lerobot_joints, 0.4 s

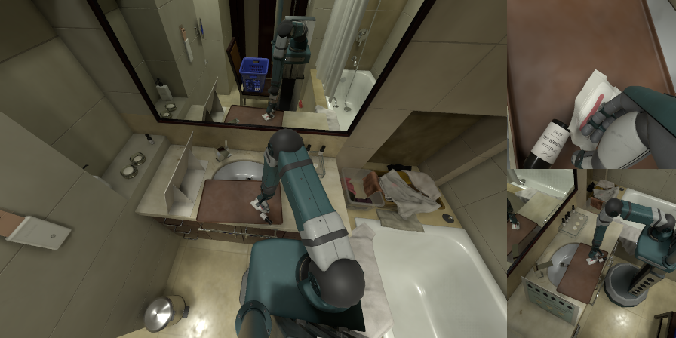R joints -25 67 108 0 -17, 394 161 807, -39 -38 -84, 63 55 -54, 22, tips 16 28 124, 21 65 125, 4 66 126. Torso joints 814. Base. Head 8 55. Camera 8 181 1755, 57 8 -82, 14 -99 0
{"j1.pos": -25.0, "j2.pos": 67.4, "j3.pos": 108.2, "j4.pos": 0.4, "j5.pos": -17.0, "grip.pos": 23, "thumb_x.pos": 15.5, "thumb_y.pos": 28.1, "thumb_z.pos": 124.3, "index_x.pos": 21.2, "index_y.pos": 64.6, "index_z.pos": 125.2, "middle_x.pos": 4.0, "middle_y.pos": 65.8, "middle_z.pos": 125.5, "t1.pos": 813.5, "forward.pos": 0.0, "left.pos": 0.0, "turn_left.pos": 0.0, "pan.pos": 8.0, "tilt.pos": 54.9}

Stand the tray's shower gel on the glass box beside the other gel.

{"j1.pos": -24.9, "j2.pos": 69.3, "j3.pos": 106.2, "j4.pos": 1.7, "j5.pos": -17.0, "grip.pos": 49, "thumb_x.pos": 15.5, "thumb_y.pos": 28.2, "thumb_z.pos": 124.3, "index_x.pos": 23.2, "index_y.pos": 93.5, "index_z.pos": 126.4, "middle_x.pos": 4.0, "middle_y.pos": 86.8, "middle_z.pos": 129.5, "t1.pos": 812.3, "forward.pos": 0.0, "left.pos": 0.0, "turn_left.pos": 0.0, "pan.pos": 8.0, "tilt.pos": 54.8}
